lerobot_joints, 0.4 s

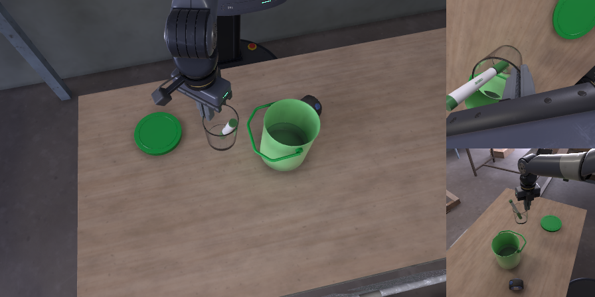R joints 19 54 53 2 73 27, 623 -182 242, 1 3 -100, -72 -69 -3, 4. Torso joints 479. Camera 991 -203 807, -44 6 -90, 21 98 -3
{"j1.pos": 18.6, "j2.pos": 53.6, "j3.pos": 52.7, "j4.pos": 1.8, "j5.pos": 73.4, "j6.pos": 26.8, "grip.pos": 4, "t1.pos": 478.7}

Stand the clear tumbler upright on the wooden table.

{"j1.pos": 26.2, "j2.pos": 62.6, "j3.pos": 44.8, "j4.pos": 2.5, "j5.pos": 72.1, "j6.pos": 19.1, "grip.pos": 4, "t1.pos": 478.8}
